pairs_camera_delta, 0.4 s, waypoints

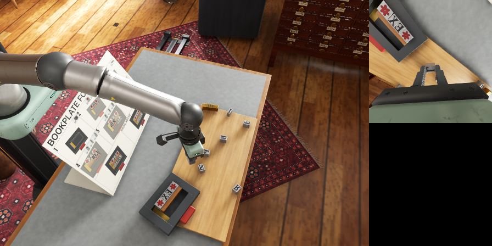R 19 114 960, 3 59 80, -37 -74 56, 25. Base. Camera 927, -3 -59 -80

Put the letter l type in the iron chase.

position x=-18 y=+66 z=-49 rotation rx=-1.1 ry=-15.3 rz=-20.6 grip=-5 | base forward=+0 left=+1 turn_left=+0.0
